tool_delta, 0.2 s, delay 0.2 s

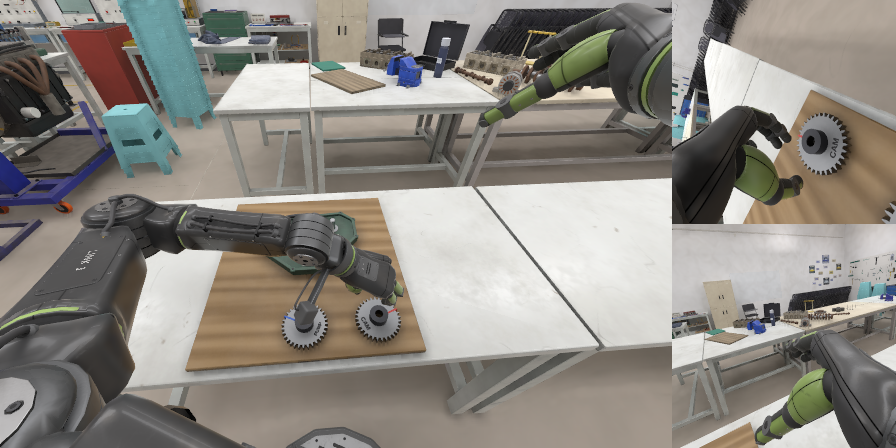R 211 86 326, -37 58 72, 65 -39 65, 96, tips 15 -12 123, 21 106 124, 4 106 125, -13 107 122, -28 104 102. L 73 471 285, 8 94 32, -97 -1 25, 44, tips 15 -17 124, 24 -77 125, 6 -77 125, -10 -41 66, -21 -40 59. Base. Camera 566, 0 69 72, 100 0 0

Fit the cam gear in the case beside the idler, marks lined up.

R500500500500500500500 L511489505499499497500t500501500i500499500m500499500r500500500l500500500 B500500500
